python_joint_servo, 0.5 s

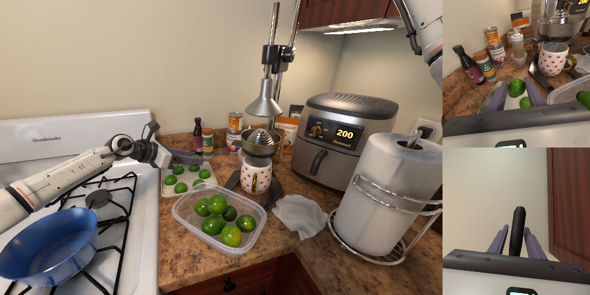R joints 108 14 -34 38 -129 30 5, 777 -198 1610, 91 27 31, 32 -94 -14, 44. L joints 74 33 -70 65 -75 38 -36, 727 91 1026, 56 -68 -48, -77 -64 1, 46. Torso joints 382. Base. Head 0 29. Camera 161 0 1379, 88 0 -48, 0 -100 0
right.servo_j([1.885, 0.237, -0.602, 0.667, -2.244, 0.530, 0.083])
right.gripper.move(0.044)
left.servo_j([1.288, 0.575, -1.230, 1.127, -1.309, 0.667, -0.635])
left.gripper.move(0.046)
torso.move(0.382)
base.move(0.000, 0.000, 0.000)
head.move(-0.005, 0.498)

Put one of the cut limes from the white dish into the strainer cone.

right.servo_j([1.884, 0.237, -0.602, 0.670, -2.246, 0.531, 0.085])
left.servo_j([1.451, 0.565, -1.311, 1.319, -1.354, 0.672, -0.399])
left.gripper.move(0.044)
